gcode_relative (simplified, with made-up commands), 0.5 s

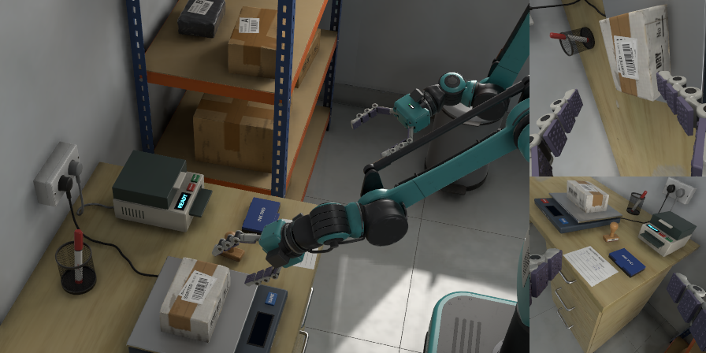R 542 -43 205, 69 67 -29, 70 -71 4, 116. L 738 435 225, 72 0 -69, -69 0 -72, 89. Camera 429 1486 1516, 17 -70 -69, -97 -25 2

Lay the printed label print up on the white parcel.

T2 G91 G1 X-10.5 Y0.3 Z17.9 A0.0 B0.0 C0.0 S90.2
